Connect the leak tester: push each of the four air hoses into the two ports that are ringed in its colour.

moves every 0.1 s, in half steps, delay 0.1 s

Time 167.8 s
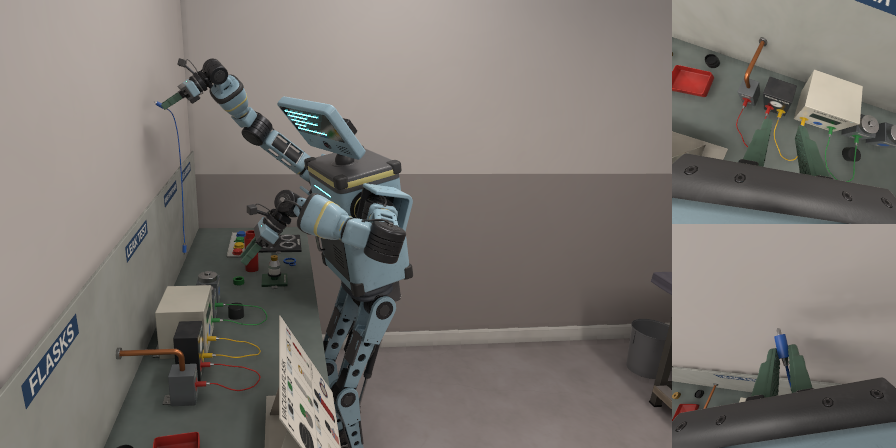C519 R352555704421553468462500593013e424583765 L434654604437577486478500598031e535627575

R501496502
hold
hold
hold
R503500498
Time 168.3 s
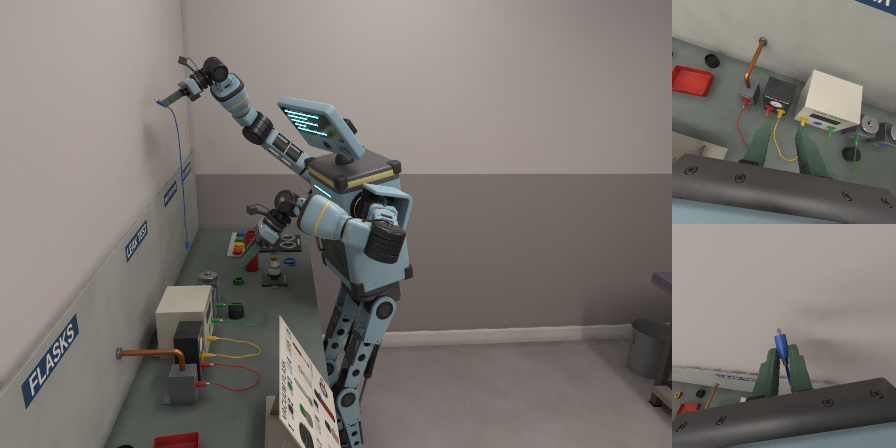C519 R353553704422552467462501592013e424582765 L434654604437577486478500598031e535627575

R505502494502498499500
R510502490502496499500
R515502487500494500500e500496507
R521504481500492500500
R528504476500490500500
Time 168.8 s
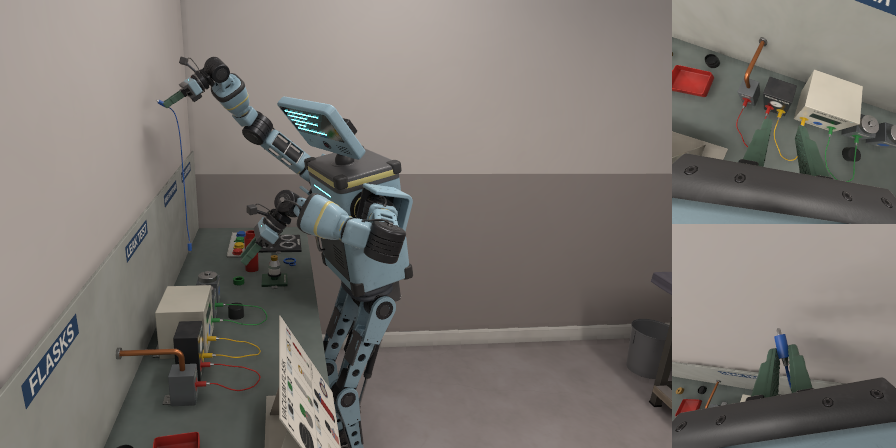C519 R355554702423553465459500591013e424582765 L434654604437577486478500598031e535626575

R533508470501488497500
R539508464501488497500
R547508459502486499500
R552510455502484499500
R558508451501480497500
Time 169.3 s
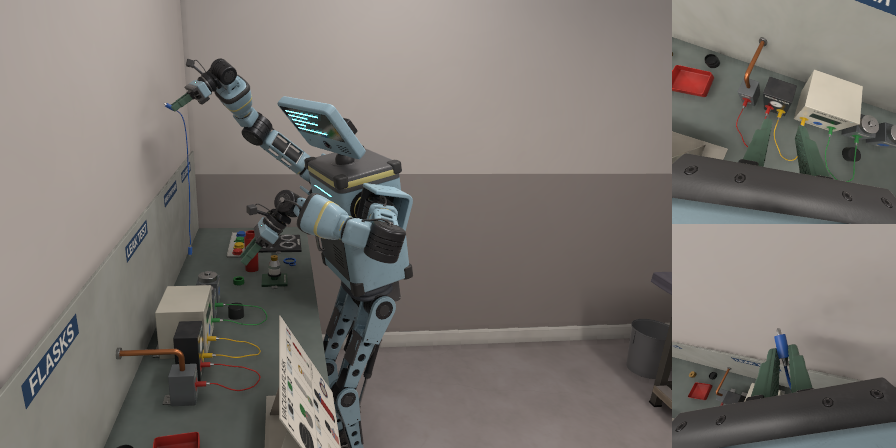C519 R364556694427554457449500586013e423583765 L434654604437577486478500598031e535626575

R562510446501478497500
R568512439501478497500e502502484
R573514436502476499500e502502482
R579514432502474499500e504500478
R584512428501472497500
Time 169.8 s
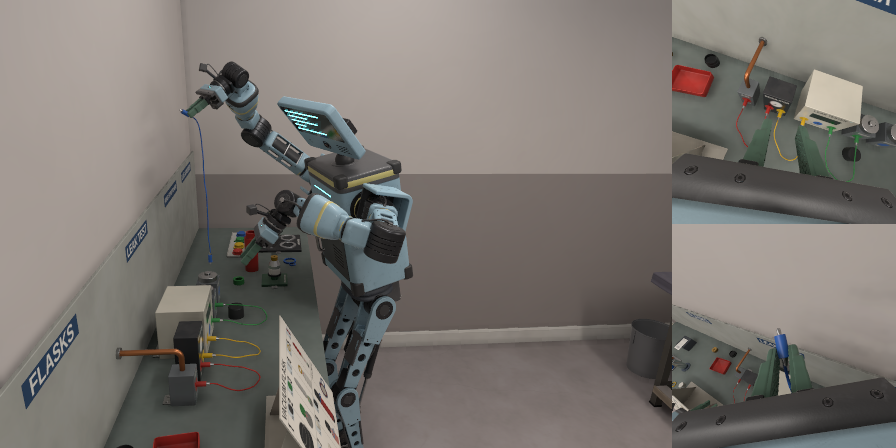C519 R382559678438556445433500574013e423585761 L434654604437577486478500598031e535626575

R586516427502472496500
R589512428502472499500
R588516426502472499500
R586516427502472499500
R587514429502472499500
